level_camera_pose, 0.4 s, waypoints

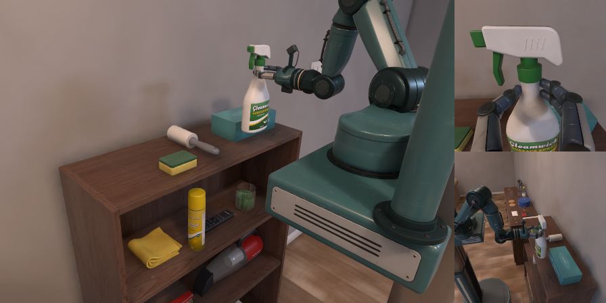R 111 194 1035, -73 1 69, 69 0 73, 23, tips 0 -18 121, 10 19 123, -10 20 123. Camera 1497, 2 41 91, 100 -4 0
R528548509427501569569500573023t500500500i500500500m500500500

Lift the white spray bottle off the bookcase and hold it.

R528535509427500569569500573009t500525488i500481492m500479492
